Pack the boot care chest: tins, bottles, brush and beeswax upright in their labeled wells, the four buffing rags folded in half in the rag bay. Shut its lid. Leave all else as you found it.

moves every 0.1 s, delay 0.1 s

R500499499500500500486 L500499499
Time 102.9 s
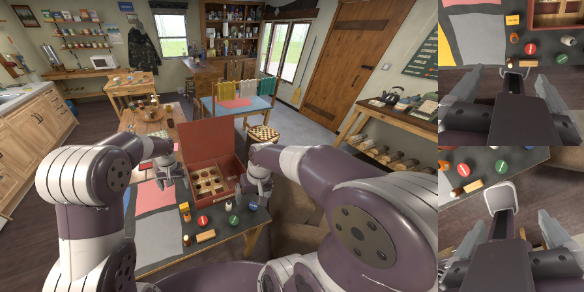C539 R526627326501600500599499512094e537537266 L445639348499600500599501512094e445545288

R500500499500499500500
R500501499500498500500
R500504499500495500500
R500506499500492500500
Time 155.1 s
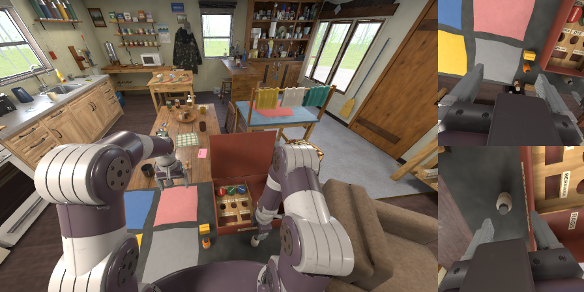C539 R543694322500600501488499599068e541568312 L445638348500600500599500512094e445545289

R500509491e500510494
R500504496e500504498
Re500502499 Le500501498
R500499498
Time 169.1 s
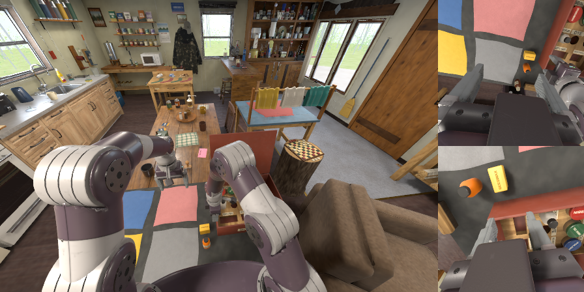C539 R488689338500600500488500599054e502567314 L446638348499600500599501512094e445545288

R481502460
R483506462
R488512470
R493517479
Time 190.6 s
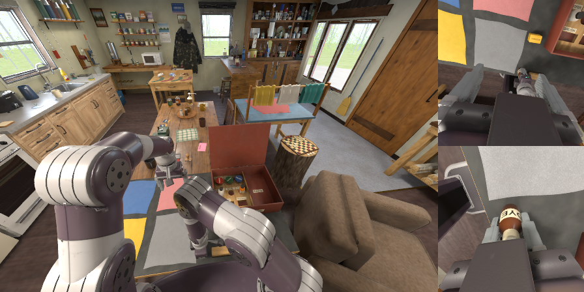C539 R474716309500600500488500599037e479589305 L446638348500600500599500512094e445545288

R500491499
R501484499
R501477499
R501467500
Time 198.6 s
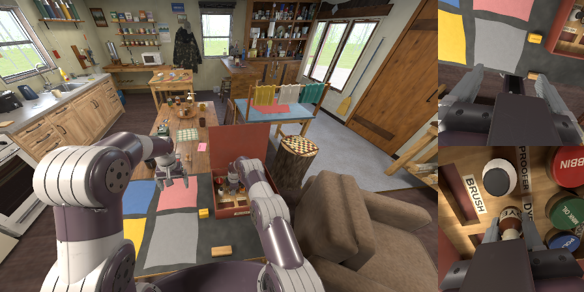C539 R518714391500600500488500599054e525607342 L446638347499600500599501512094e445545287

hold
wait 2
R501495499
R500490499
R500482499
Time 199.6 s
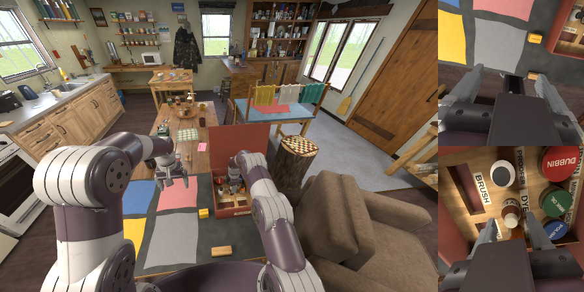C539 R518698391500600500488500599054e525594339 L446638347499600500599501512094e445545287

R495465475500501500500
R493478465
R491491458
R490498454
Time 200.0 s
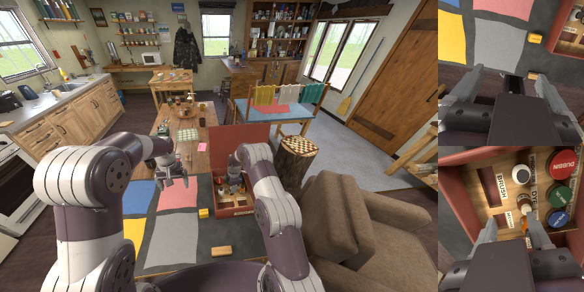C539 R515689378500600501489499599054e524579332 L446638348499600500599501512094e445545287

R490499453
R490499452499501500500
R490500453
R490500454
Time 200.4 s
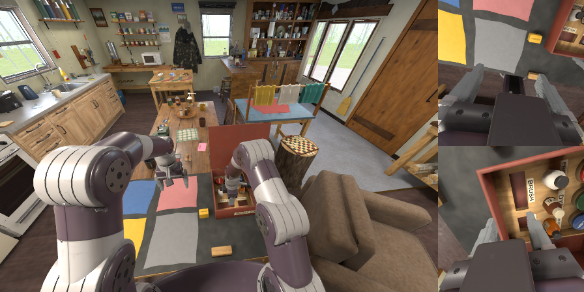C539 R511689359500600501490499599054e520571325 L446638348499600500599501512094e445545287

R490500454
R490499453
R490499453499501500500
R491500454
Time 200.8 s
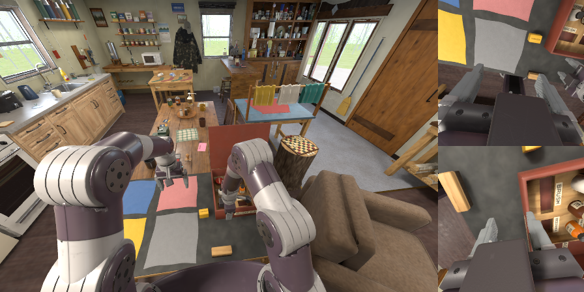C539 R506689340500600501490499600054e515566317 L446638348499600500599501512094e445545288

R491500454
R491503454
R491507455500501500500
R492516461e485514481 Le500499500
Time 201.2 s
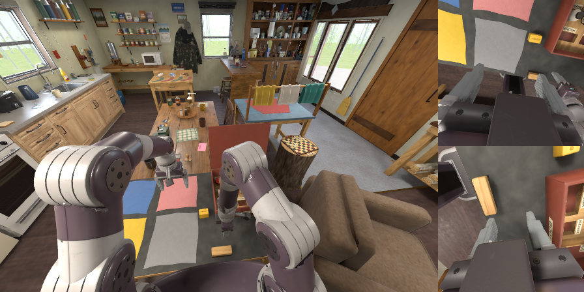C539 R502690321499600501491499600054e507564311 L446638348499600500599501512094e445545288

R494524467e493524475 Le500498501
R496526475e499528476 Le500499502
R498524482e502525481 Le499499501
R498517489e503518486 Le500500501
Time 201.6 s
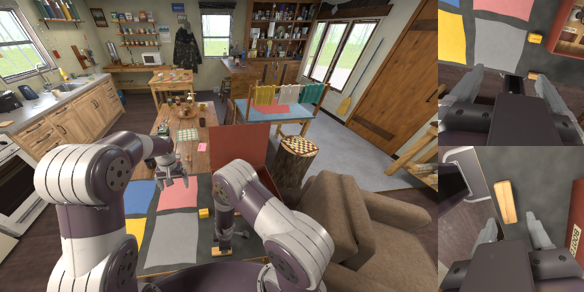C539 R500701310500600501492499600054e505575303 L446638348500600500599500512094e445545288

R499510493e503511491
Re504506494
R500500499
R500499499
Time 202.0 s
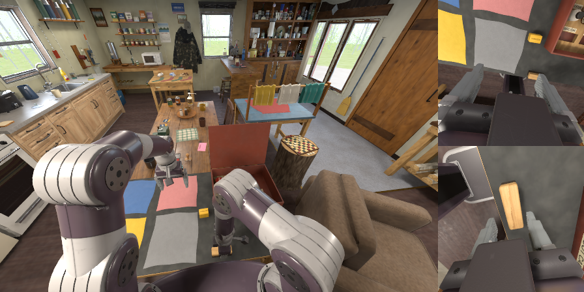C539 R499703308500600500492500600054e505577301 L446637348500600500599500512094e445544288

hold
R500500499
R500503500
R500506500
R500513500
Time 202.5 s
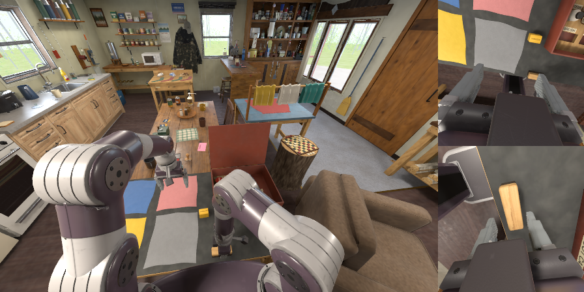C539 R499705309500600500491500600054e505578301 L446637348500600500599500512094e445544288

R500520500500499500500
R500523501
R500523501500500500500
R500517500500500500500
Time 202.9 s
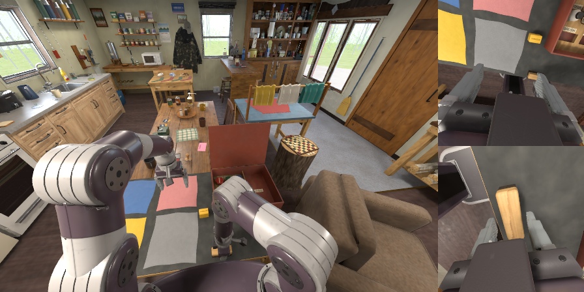C539 R499714309500600500491500600054e504588302 L446637348499600500599500512094e445544288

R500510500
R500504499500500500500
R501501499
hold
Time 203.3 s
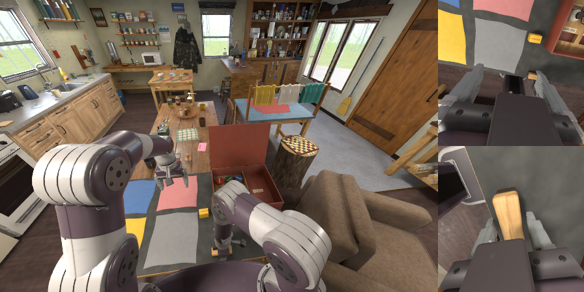C539 R499717309500600499491501600054e504591303 L446637348500600500599500512094e445544288

R500499500
hold
hold
R500499499500500500495
hold
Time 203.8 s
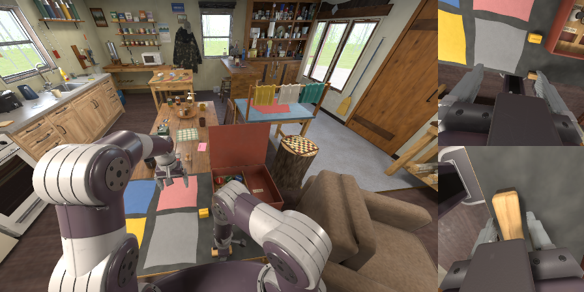C539 R499717309500600500491500600049e504591303 L446637348500600500599500512094e445544288

R501500499500500500495
R501500499
R500499499500500500495
hold
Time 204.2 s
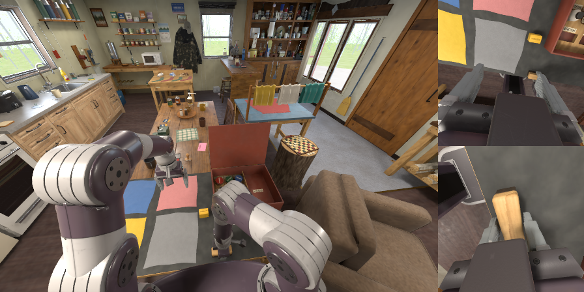C539 R499717309500600499491501600039e504591303 L446637348500600500599500512094e445544288

R501499499500500500495
hold
R500500499500500500495
hold
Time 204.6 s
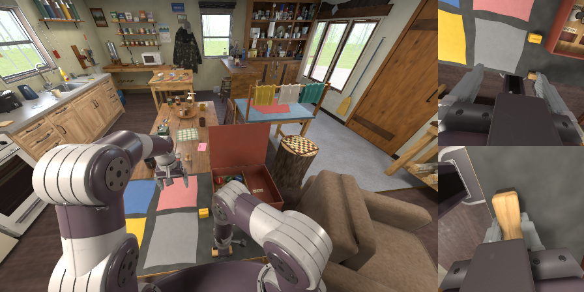C539 R499717309500600499491501600035e504591303 L446637348500600500599500512094e445544288

hold
hold
hold
hold
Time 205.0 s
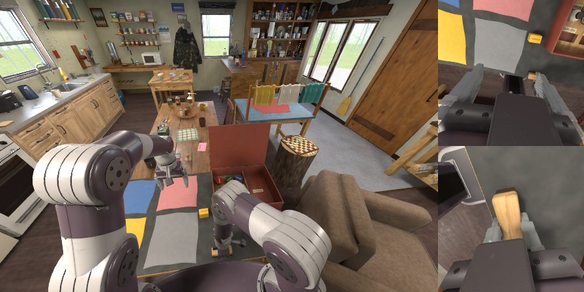C539 R499717309500600499491501600034e504591303 L446637348500600500599500512094e445544288

R500496500
R500491500
R500483500
R501476499e500477500 Le499500500
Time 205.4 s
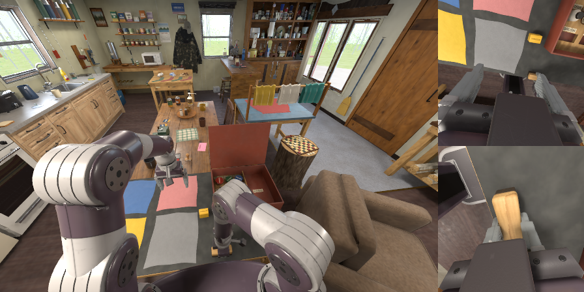C539 R499713309500600499491501600034e505587302 L446637348500600500599500512094e445544288

R501467499e498468502 Le500500499
R500460500e499460502 Le500500499
R500456499500500500500e500457500 Le500501500
R501455500e500456501 Le500501499
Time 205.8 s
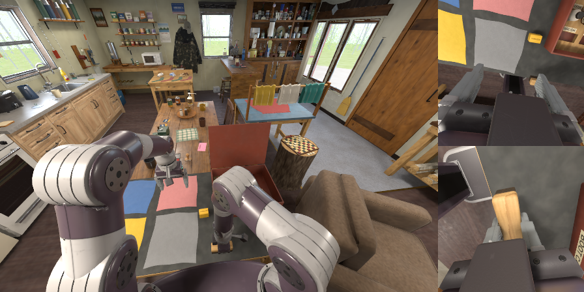C539 R499697310500600500491500600034e505571302 L446637348500600500599500512094e445545288

R501458505500500500500e502459504 Le500502499
R502463512e512467499
R504474524e518480502
R506485535500499500500
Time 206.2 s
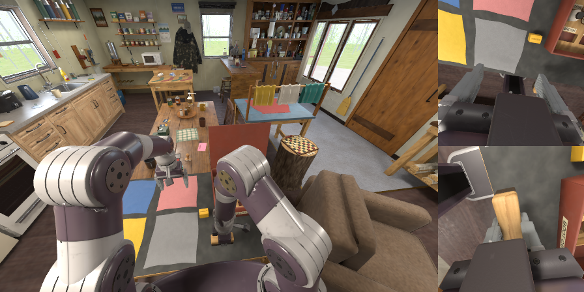C539 R500683315500600500491500600034e510558302 L446638348500600500599500512094e445545288

R507494541
R507498543
R507500543
R507500543501499500500
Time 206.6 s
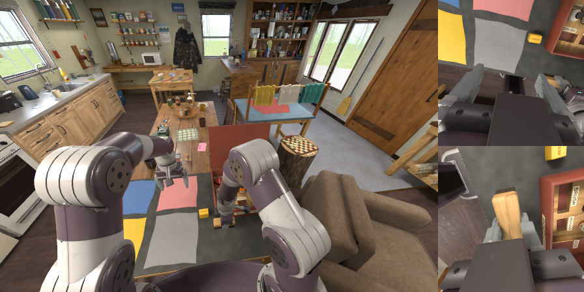C539 R503681333500600499490501599034e514560309 L445638348500600500599500512094e445545288

R507500543
R507500543
R506500543
R506501542501499500500
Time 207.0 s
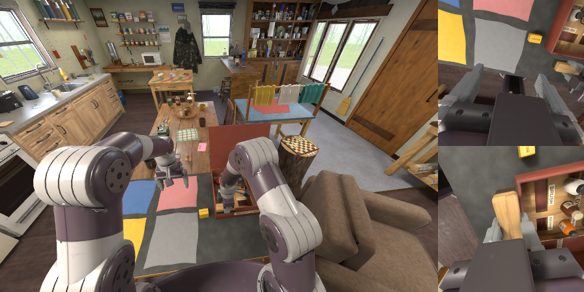C539 R506682351499600499489501599034e518564318 L446638348499600500599500512094e445545288

R506507540
R505516536
R504528528
R503535518
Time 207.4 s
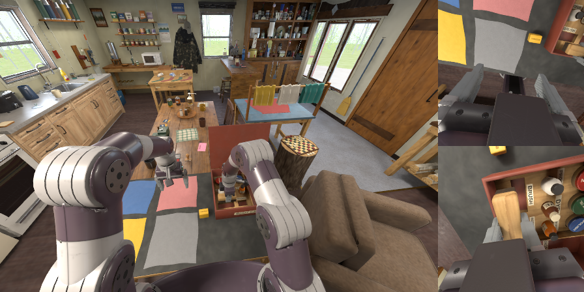C539 R508688366500600499488501599034e519574327 L446638348499600500599500512094e445545287

R501534510
R500527505
R500518502
R501511501
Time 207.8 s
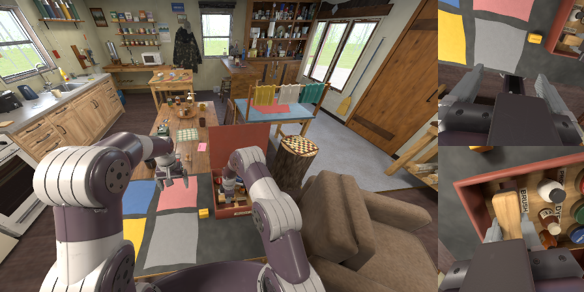C539 R509700369500600500488500599034e519584332 L446638347499600500599500512094e445545287

R500505500
hold
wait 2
R500500499
R500503499
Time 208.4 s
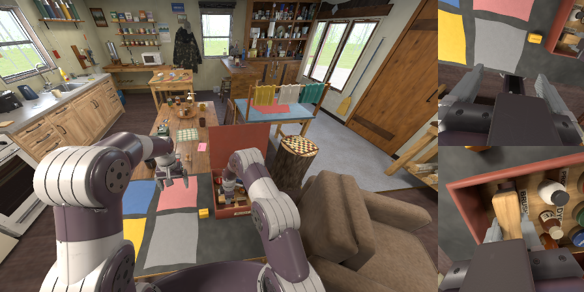C539 R509702370499600500488500599034e518586333 L446638348499600500599500512094e445545287

R500505499
R500505499
R500504499500500499500
R500504499
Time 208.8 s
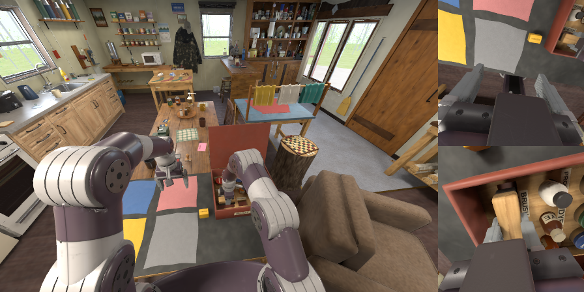C539 R509704370500600500488500599034e518588333 L446638348499600500599500512094e445545287

R500505499
R500505499
R500505499
R500505500
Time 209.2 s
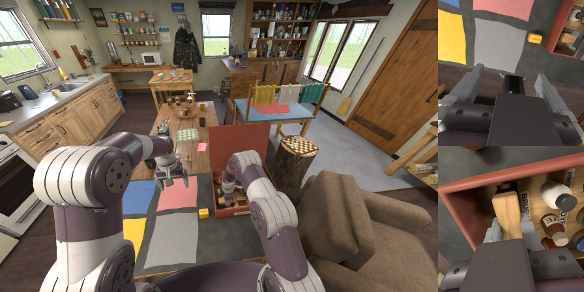C539 R509706370500600500488500599034e518590334 L446638348499600500599500512094e445545287

R500505500
R500504499
R500504499
R500505499
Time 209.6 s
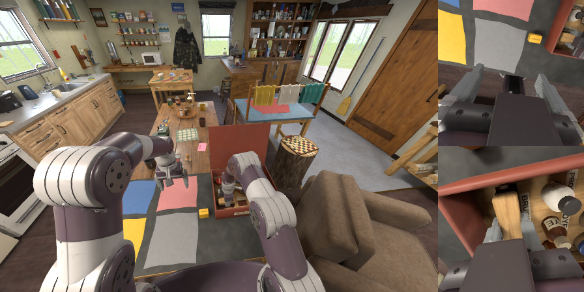C539 R509709370500600500488500599034e517592335 L446638348499600500599500512094e445545287

R500505499
R501505499
R501504499
R500504499
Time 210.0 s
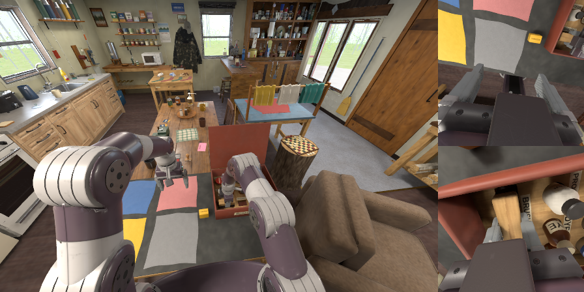C539 R509712370500600500488500599034e517594335 L446638348499600500599500512094e445545287

R500505499
R500505499
R500505499
R500505499
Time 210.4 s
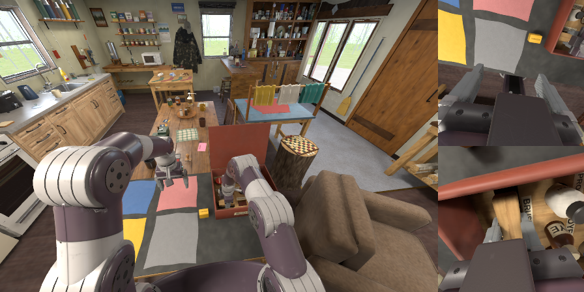C539 R509714370500600500488500599034e517596336 L446638348499600500599500512094e445545287

R500505499
R500504499
R500503499
R500499499
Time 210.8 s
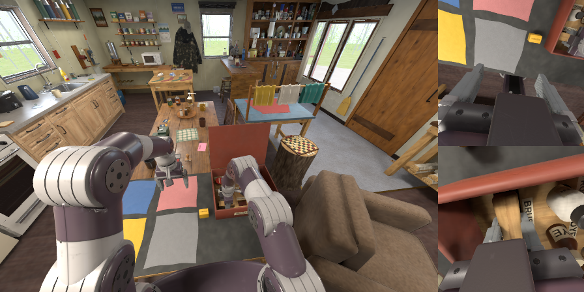C539 R509716370500600500488500599034e517598337 L446638348499600500599500512094e445545288

hold
hold
hold
hold
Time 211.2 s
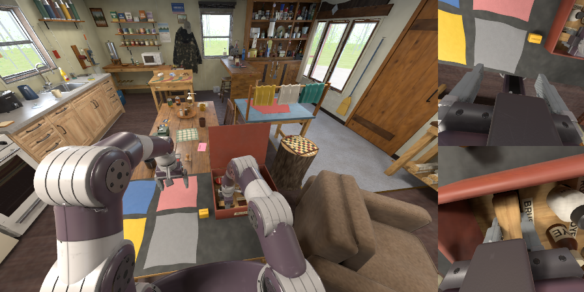C539 R509716370500600500488500599034e517598336 L446638348499600500599500512094e445545287

hold
R501499499500500500520
hold
hold
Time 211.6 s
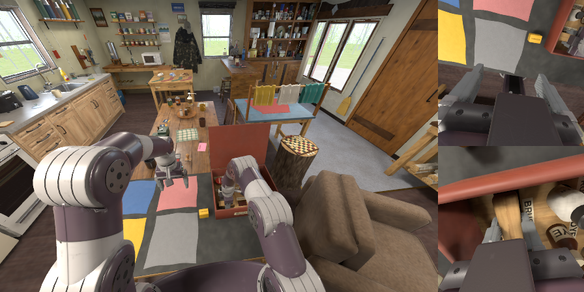C539 R509716370500600500488500599054e517598336 L446638348499600500599500512094e445545287

hold
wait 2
R500497500 L499500498500499500460
R500495500 L497501497500497500460
R500491499 L495503496500494500460
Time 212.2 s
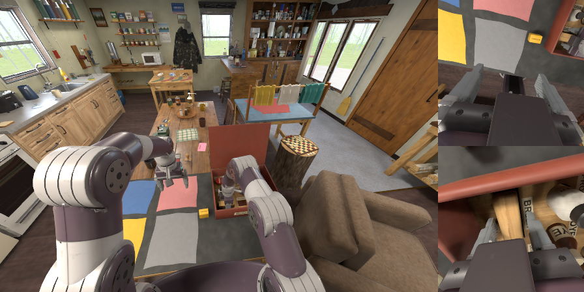C539 R509715370500600500488500599054e517597336 L445638347500600500599500514094e445545287

R500487499 L493504494500491500500
R500483499 L489506492500488500500
R500480499 L487508491500486500500
R499477499 L486509491500485500469
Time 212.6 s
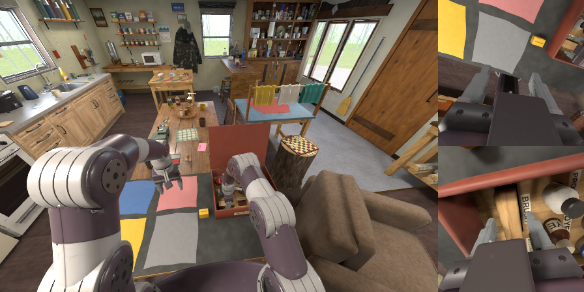C539 R509708370500600500488500599054e517591335 L441641345500600500595500530054e443545287

R499477499 L486509491500484500500
R498478499 L486509492500484501500
R497479498 L486509491500485501500
R493480497 L486508491500485500500
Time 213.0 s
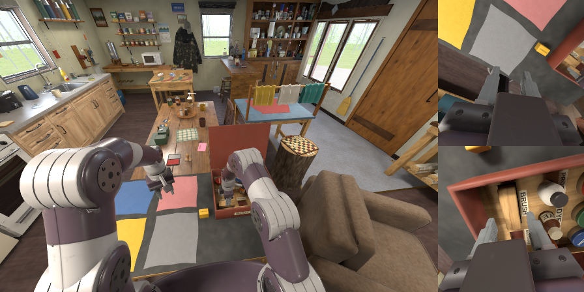C539 R508699370500600500488500599054e518584332 L435646341500600500586500551040e441545287

R489482495500500501500 L486508491501484500500
R485487494500499501500 L486509490500484500500
R482491493 L486509491500485500500
R481495492 L486509491500485501500
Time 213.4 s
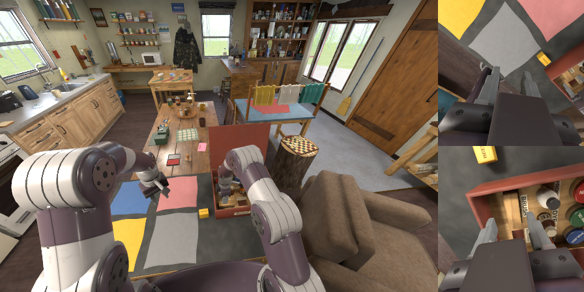C539 R502693368500600500487500599054e515580329 L429650338500600500572500569040e438546287

R480497492 L486509491500484501500
R480499492500499500500 L487509491500484500500
R480499492 L487509491500484500500
R480499491500499500500 L488510491500484500500
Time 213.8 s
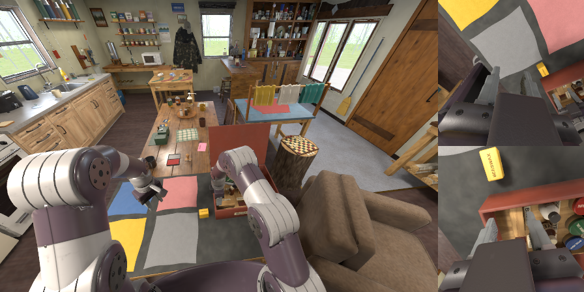C539 R493693365500600500486500599054e509580326 L423654335500600500554500584040e435547287

R480499492 L488511491500485501500
R480499492 L488512491500485501500
R480499492 L488514490500485500500
R481500492500499501500 L489516490500485500500
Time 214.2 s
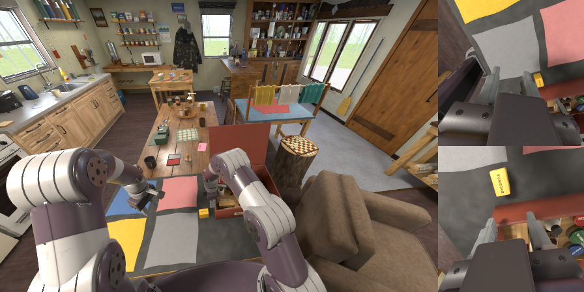C539 R484693362500600500486500599054e504580324 L417659331500600500533500594040e432548289

R481502492 L489518489500485501500
R483506493500499500500 L489518490500484501500
R485510494 L490519490500484500500
R489515495 L491519490500485500500
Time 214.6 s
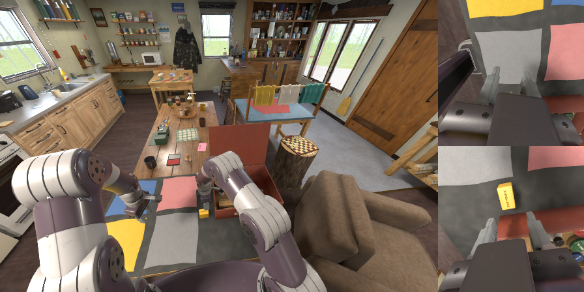C539 R477696360500600500484500599054e499583323 L412668327500600500511500599040e428552292

R492518495 L491519489500485501500
R495516496 L492516491500487501500
R497512497 L494512493500490501500
R499508498 L497508495500493500500
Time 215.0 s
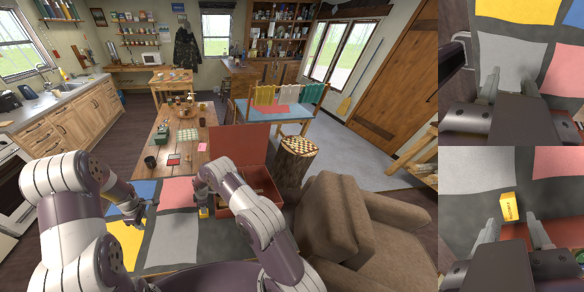C539 R474703358500600500484500599054e496589324 L409675324500600500492500600040e424556295

R500504499 L499504496501496500500
R501501499 L500501498
R501500499 L500499499500500501500
L501499499
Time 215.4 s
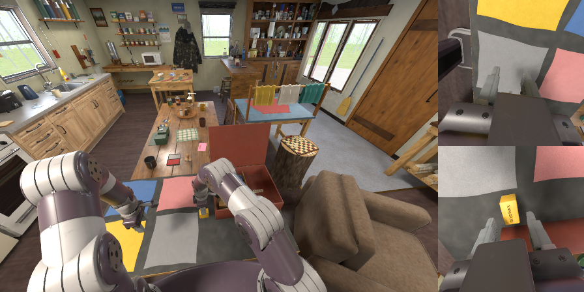C539 R473704358500600500484500599054e496590324 L408677323500600500488500599040e423556295

hold
hold
R501502499
R502507499
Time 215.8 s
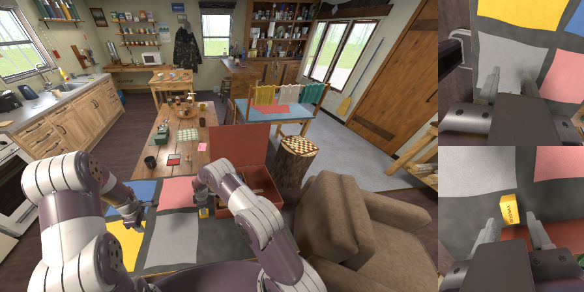C539 R473704358500600500485500599054e496590324 L408677323500600500488500599040e423557295

R502514499
R503520499
R503523499
R503522499
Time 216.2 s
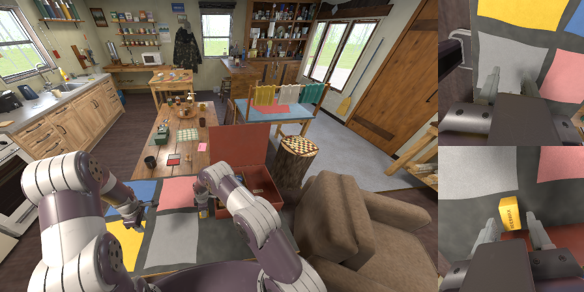C539 R474712358500600500484500599054e495597326 L408677323500600500488500599040e423556295

R502516499
R502510499500500501500
hold
hold
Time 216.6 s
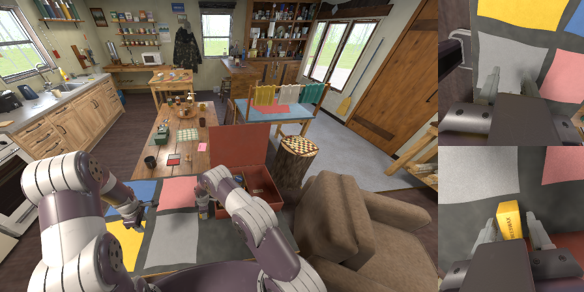C539 R474718358500600500484500599054e495601327 L408677323500600500488500599040e423556295

R501499500500500500500
hold
hold
R501499499500500500497
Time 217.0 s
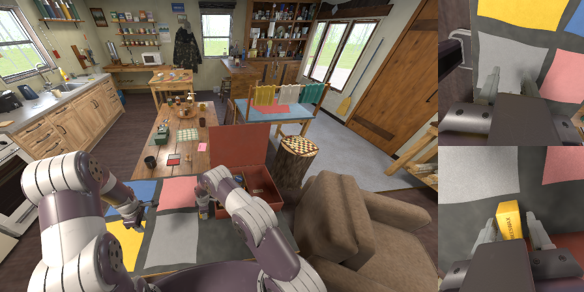C539 R474718358500600500484500599054e495601327 L408677323500600500488500599040e423556295

hold
R501499499500500500497
hold
R501499499500500500497
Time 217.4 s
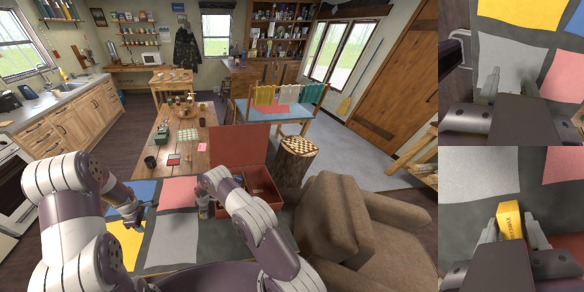C539 R474718358500600499484501599048e495601327 L408677323500600500488500599040e423556295

hold
R501499499500500500497
hold
R500499500500500500497
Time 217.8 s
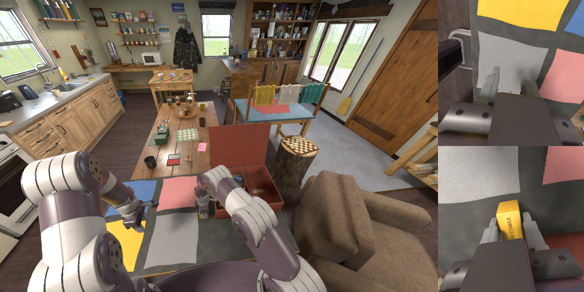C539 R474718358500600499485501599042e495601327 L408677323500600500488500599040e423556295

hold
R501499499501500500497
hold
R501499499500500501497
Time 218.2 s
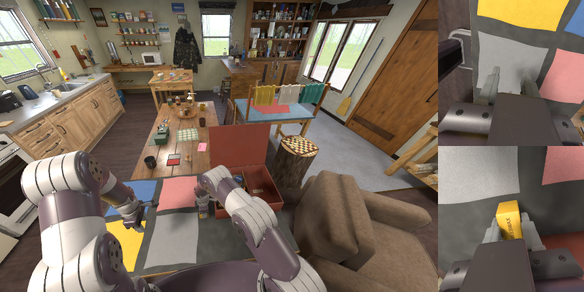C539 R474718358500600500485500599036e495601327 L408677323500600500488500599040e423556295

hold
R501499500500500500497
hold
R501499499
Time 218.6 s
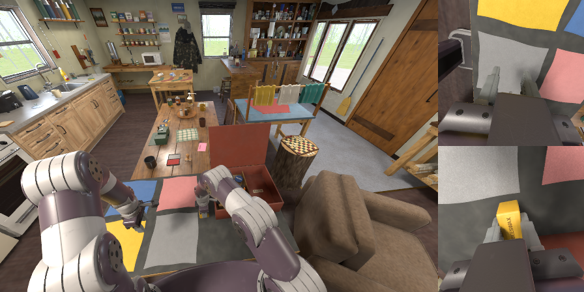C539 R474718358500600500485500599034e495601327 L408677323500600500488500599040e423557295

hold
hold
R501499499500500500497
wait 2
R501495499
R501490499
R501483499
